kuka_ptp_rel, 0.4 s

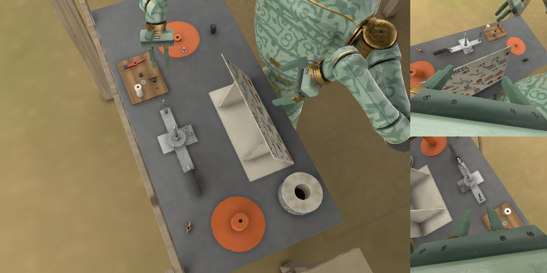R joints 50 54 -32 108 -134 100 -42, 510 -266 239, 36 40 -84, 75 -66 1, 37. L joints 83 54 -43 136 -113 101 -10, 363 130 397, 32 -56 -77, -87 -50 0, 110. Torso joints 390. Base. Camera 897 310 1276, -27 -24 -93, -70 71 2

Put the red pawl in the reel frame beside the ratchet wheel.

R: PTP_REL {A1 3.49, A2 4.81, A3 -6.05, A4 2.51, A5 5.64, A6 -7.26, A7 4.80}
L: PTP_REL {A1 1.72, A2 1.55, A3 -0.83, A4 2.31, A5 1.08, A6 -2.06, A7 2.01}
SET_torso({t1 -37.7})
